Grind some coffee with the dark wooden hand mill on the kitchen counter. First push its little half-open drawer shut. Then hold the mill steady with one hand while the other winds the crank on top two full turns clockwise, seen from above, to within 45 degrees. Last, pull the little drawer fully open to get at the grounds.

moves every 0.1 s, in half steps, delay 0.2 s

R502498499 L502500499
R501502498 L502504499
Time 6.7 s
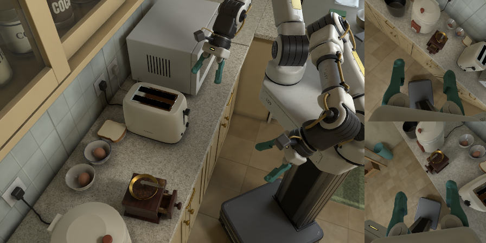C549 R517657431463576446425510565072e585616520 L548661356434575499490492599072e598620433

R501514498e500516500 L502516499e500516500
R503532497e500534500 L503532497e500534500
R504548499e502548499 L503548497e500546500
R502558499e500548500 L501556498e498548499
R502554499e500546500 L502554499e500546500
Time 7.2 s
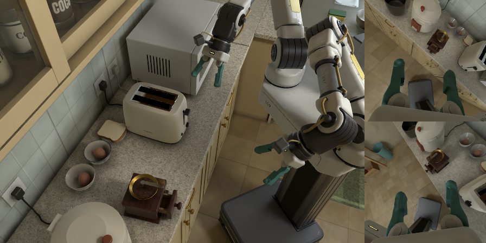C549 R517663431463576446425510565072e585622520 L548667356434576499490492599072e598625433

R501546498e500546500 L502546499e500546500
R503544497e500546500 L504544499e500546500
R504544499e500546500 L503544497e500546500
R502542499e500546500 L501544498e500546500
R502540499e500546500 L501542498e500546500
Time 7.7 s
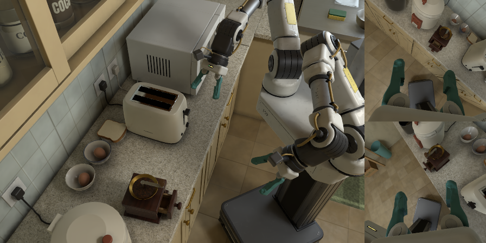C549 R517675431463576446425510565072e585631520 L548678356435576499490492599072e598634433

R501532498e500546500 L502532499e500546500
R503518497e500532500 L502518499e500532500
L502504499
R502498499
hold
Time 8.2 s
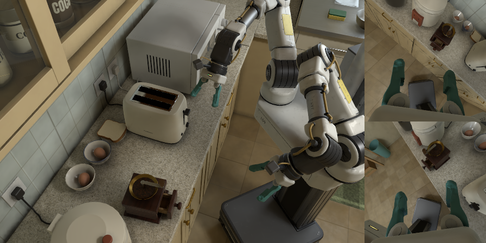C549 R517682431463576446425510565072e585641520 L548686356435576499490492599072e598645433

hold
hold
R490508488501502502460e484496494 L495518504500502500460
R477520477501502502460e465492487 L486538508499506502460
R461534465501504504460e452476470 L473564514499508502460
R451542458501504504460e450460450 L464580519499510502500
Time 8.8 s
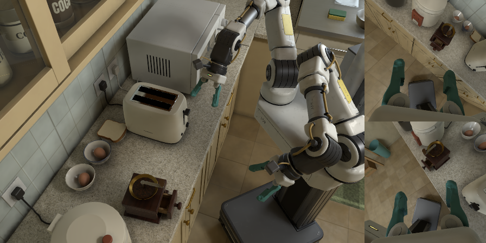C549 R516683430462576446425509566072e581641519 L547688357434576500491492599072e598645433

R442550450501506504460e447450430 L458594522497512503460
R439554447500506506468e442450414 L457600525497514505460
R437556445500508506500 L456602527497514505468
R435556446500508506500 L456602527497512505500
R432554444500508506500 L456602527497512505500
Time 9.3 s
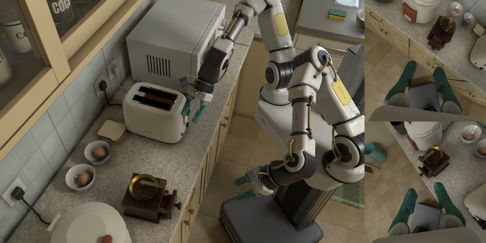C549 R502695419459575448427507568022e567630502 L537709362433574505501494600020e592646430

R433552446500508508500 L458600527497514505500
R435552446500508508500 L456602527497514503500e446570494
R435552446502506508500 L456602527497514503500
R437552445502506508500 L456604527497514505500
R438550449502508506500 L458600527497514505500
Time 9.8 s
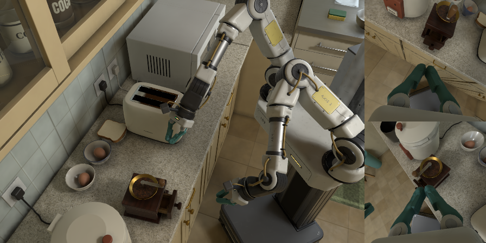C549 R487708407453573451431505572000e556628482 L527732368431572510511496599000e582656428

R445542453500508506500 L461592525497512505500
R451536460500506506500 L467582522497510503500
R459526466502504506500 L474564518499508502500
R470522473501504504500 L481548514499506502500
R482512486 L490526507499504502500
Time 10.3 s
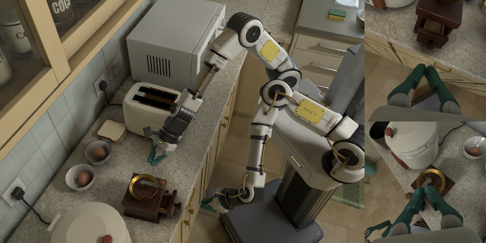C549 R473721395448572453434502575000e548633455 L516755375430570516522499598000e574673427

L497510503
hold
R502498499501500502500
hold
hold
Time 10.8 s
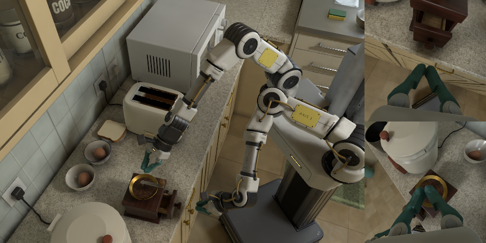C549 R468724391446571454436500577000e545637450 L513762377430569518525500597000e573679426

hold
R504498501
hold
L504496501
hold
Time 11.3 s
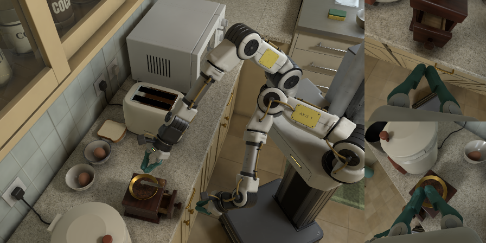C549 R468724391446571455436500577000e546637449 L513762377430569518525500597000e573679426

hold
hold
R497512497e490514494 L490510503
R492528492e484524482 L477524508
R484548488e482538466 L464536512
R482556488 L458540514
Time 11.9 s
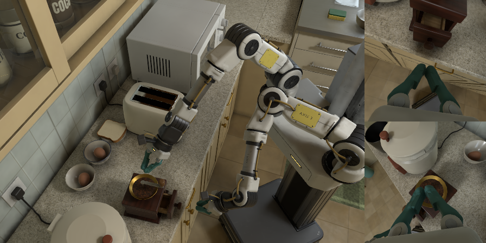C549 R468725391446571455436500576000e545637449 L513762377430569518525500597000e573679426

R487556491 L456536514
R495546497 L457526516
R502534499 L458516514500500500500
R504522499 L460506511
R504520499 L463500508
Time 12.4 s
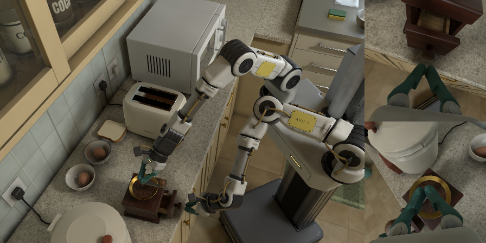C549 R464738389446571454436500576000e542647439 L501772381430569518525500597000e570686422

L463500508
L469500507
L477498507
L483498505
L488498503
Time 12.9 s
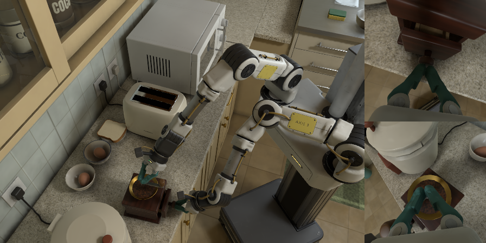C549 R464738389445570454436499576000e542647438 L493772383430570518525500597000e568687420

L492498502
hold
hold
hold
R504506499 L505490496502502506500
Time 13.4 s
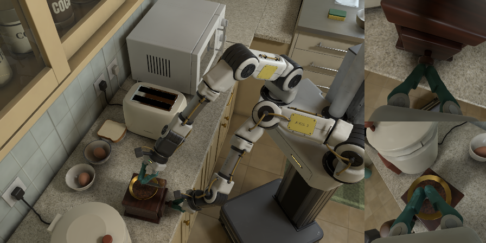C549 R464738389445570454436499576000e542647438 L491772383430570518525500597000e568687419

R504494499 L509480493504502513500
R509478502 L505468488506504521500
R513464503 L494456485508504527500
R523452506 L478448481509504531500
R532456510 L465444481511504530500
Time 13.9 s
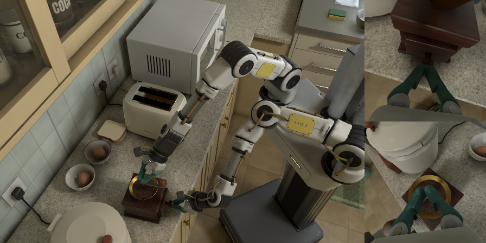C549 R465735389446571455436500577000e543644441 L491767382423560521527500596000e568687420

R543468513 L457444481511506532500
R551484517 L457444479509506533500
R554496516 L457446479510506535500
R554504516 L458452483509504533500
R543514511 L462472492510504526500
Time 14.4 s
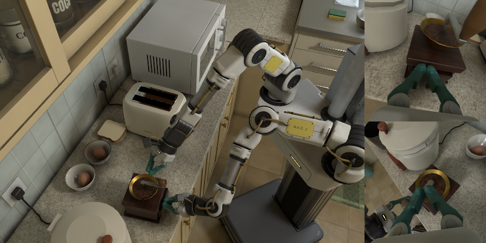C549 R473728392446571454436500577000e550637441 L482755377412539528531500595000e565688414

R530524504 L469494500508502521500
R519528501 L483512505
R514524498 L495522504
R508518500 L502524501
R507514494 L502520501
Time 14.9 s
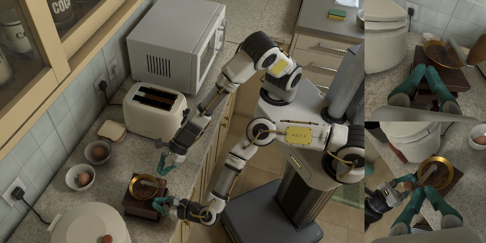C549 R481734394446571455436500577000e556636435 L474753376408521532533499594000e563693406

R506510477
R503504453 L502516499499500498500
R494500429
R480500416
R463500413
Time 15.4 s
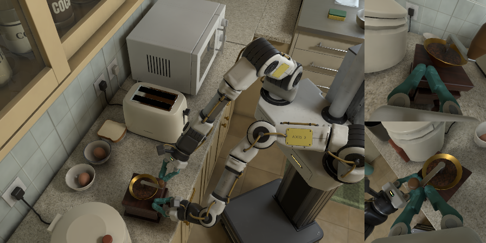C549 R482736388446571455436500577000e556638431 L474753376407519532533500594000e563694405

R445500422
R425498440
R409498459 L502516501
R396496486
R394494514
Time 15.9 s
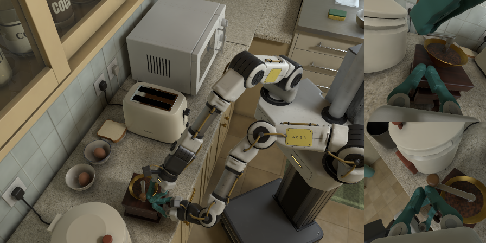C549 R470736370446571455436499577000e547648430 L474753376407519532533500594000e563694405

R402492544
R419494567 L504516499
R447498584e474512563
R468500600
R492500610
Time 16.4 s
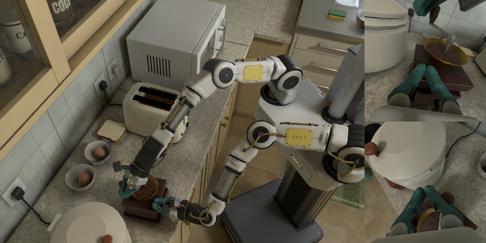C549 R448736376446571455436500577000e530665446 L474753376407519532533500594000e563694405

R508502616
R530502606
R548506588 L502516499
R569506561
R586508538 L504516499
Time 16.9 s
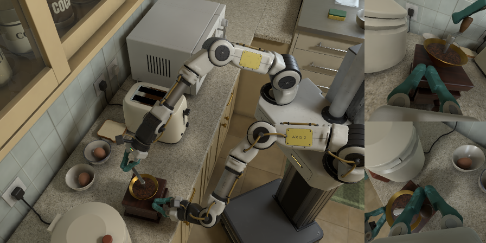C549 R451735403445570454436500577000e530654465 L474753376407519533533500594000e563694405

R600508507e557428444
R605508489e559440431
R599504460e561454416
R587500440e563468405
R566500417e560488402
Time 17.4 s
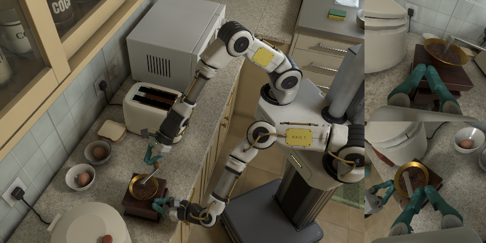C549 R471736405446570454436500577000e540640457 L474753376407519533533500594000e563695405

R543498403e552506406 L502516501
R514500394e536522415
R487498396e518534431
R463498405e491544455
R444498418e464552483
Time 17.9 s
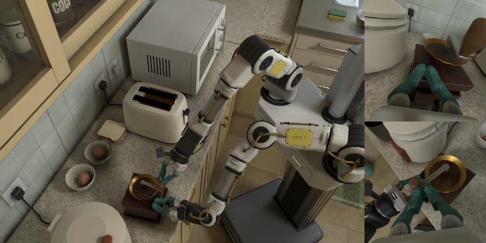C549 R481736384446571455436500576000e553638435 L474753376407519532533500594000e563694405

R425500440
R408498462
R399498487
R396496513
R406496541 L504516499
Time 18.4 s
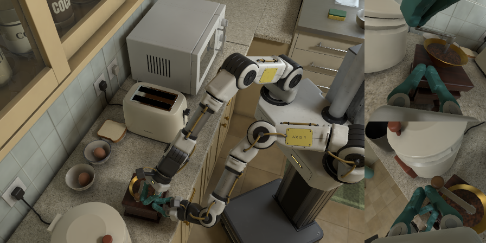C549 R462736368446571455436499577000e538656436 L474753376407519532533500594000e563694405

R421496566
R447496586
R470498600
R492500610
R510504616
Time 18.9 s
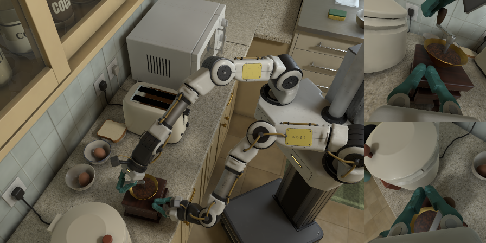C549 R447735381446571455436500577000e529665449 L474753376407519532533500594000e563694405

R532504605
R549506586
R569506559
R587508536
R602508507e556428442
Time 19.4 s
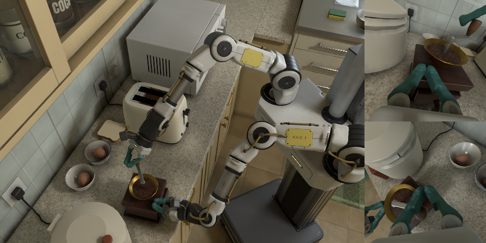C549 R454735405445570454436500577000e532650465 L474753376407519533533500594000e563695405

R604508487
R598504458
R585500441e561470408
R562500433e554486412
R538498437e544498427
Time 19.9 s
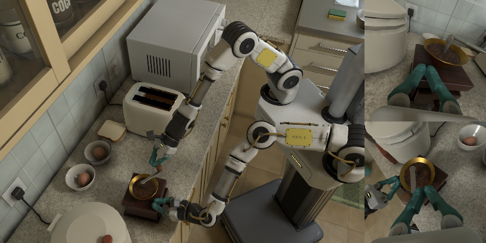C549 R475736402446570454436500577000e543638453 L474753376407519533533500594000e563695405

R519500451e528504451 L502516501
R509500466e516504468
R505500480
hold
hold
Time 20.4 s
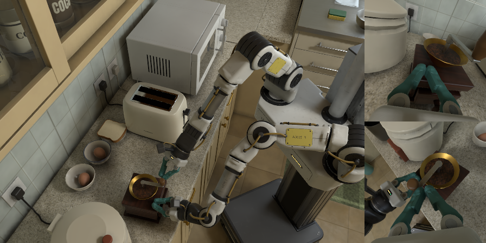C549 R482736390446571455436500577000e552637437 L474753376407519533533500594000e563694405

L504516499
hold
R499492502 L506506498499500496540
R498482507e508490508 L512490497
R490474509e506488513 L530484496497500490500
R484472509 L555486495496498485500
R470474504 L563504501493496477500
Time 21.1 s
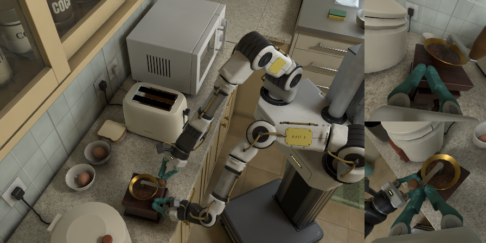C549 R482735391446571455436500576000e553636437 L474753376408520532533500594000e563694405

R456480498 L549524511489496470500
R446488492 L532538518488496466500
R438494488 L524544520490494465500
R447506490 L524542520490494465500
R465520493 L525540522491496467500
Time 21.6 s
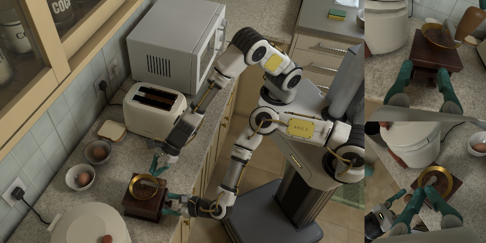C549 R471729390446571455436500576000e546638445 L486757378414542527530500595046e566687416

R482532497 L524538520489496468500
R493536496 L519536517490496472500
R497532497 L508532514493496477500
R500528500 L494534514496496485500
R502520499 L484528511497498490500
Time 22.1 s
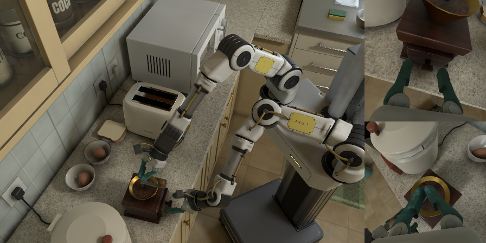C549 R464735389446571455436500576000e540646444 L490767382426565520526500597046e569685420

R504516501 L484520509
R504514499 L491510505
hold
hold
L499500498
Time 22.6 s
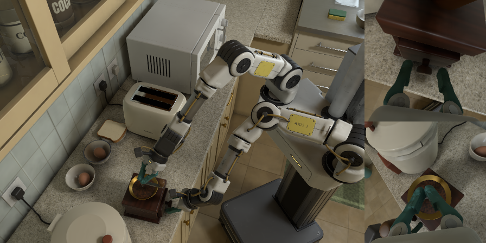C549 R464738389445570454436500576000e540647442 L487772385430569518525500597046e568688419

hold
L499498498500500500469
hold
hold
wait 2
R504514499
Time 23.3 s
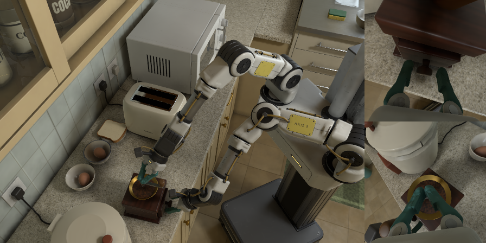C549 R464738389445570454436500576000e540647442 L487772385430569518525500597034e568688418

L504500501
L518500497
L534500495
L547500491
L551500490
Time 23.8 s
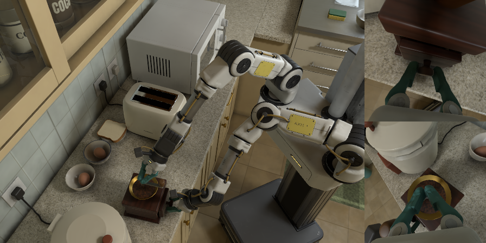C549 R464738389445570454436500576000e540647442 L490772384430569518525500597026e568688419

L553500489
L551500490
L547500489
L541500490
L533500493
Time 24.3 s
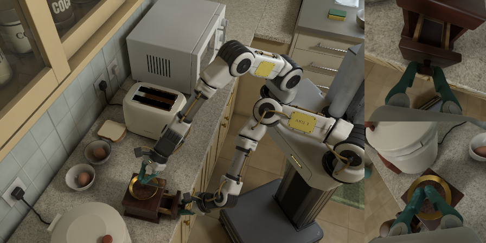C549 R464738389445570454436499576000e540647442 L501772381430569518525500597026e570686423

L527500494
L520500496
L514500498
hold
hold
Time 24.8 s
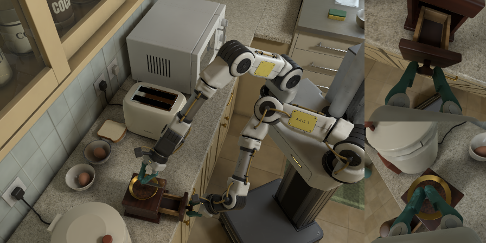C549 R464738389445570454436500576000e540647442 L506772380430569518525500597026e571686424

R504496499501500498538 L508500500499500498524
R504474501 L504500499
R507442502
R515416508
R531412522
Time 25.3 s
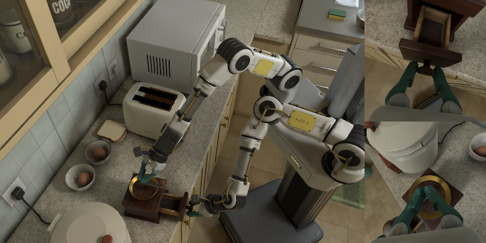C549 R464736389446571455436500577000e540646444 L506772379430570517525500597034e571686424

R546418537 L504496501
R553432541 L516484498
R550444536500500500500 L531466493
R541458528 L544444487
R531468520 L550426486
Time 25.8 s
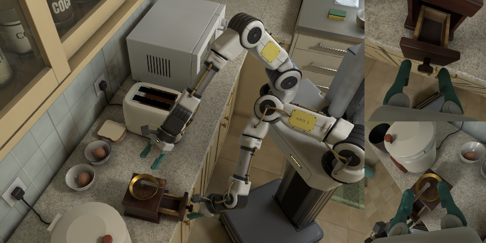C549 R473715397446571455436500577044e551630458 L509769379430570517525500597050e572684425

R518482514 L550418486
L545422489
L535434490
L527450492
L515470496
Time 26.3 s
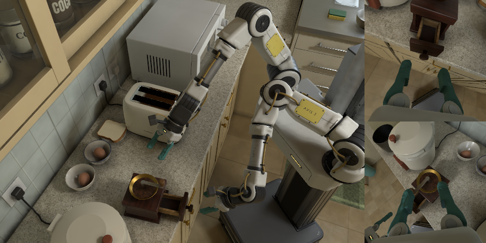C549 R477711400446571455436500577044e554627463 L520752376430570517525500597050e576671429

R504498499
hold
hold
hold
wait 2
R504496499
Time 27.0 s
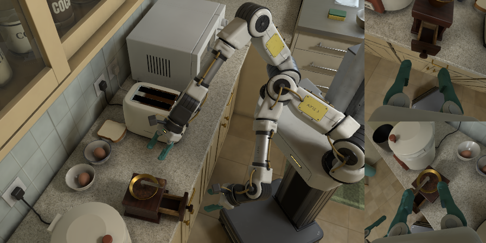C549 R477711400446571455436500577044e554627463 L521748376430570518525500597050e577669429

R506496498
hold
hold
hold
hold
hold
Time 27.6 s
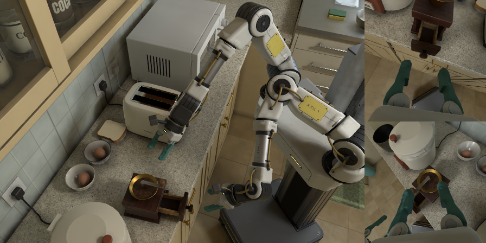C549 R477711400446571455436500577044e554627463 L521748376430570518525500597050e577669429

hold
hold
hold
hold
hold
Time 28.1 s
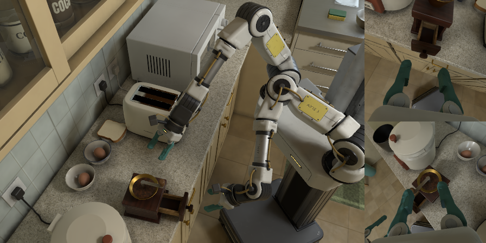C549 R477711400446571455436500577044e554627463 L521748376430570518525500597050e577669429

done
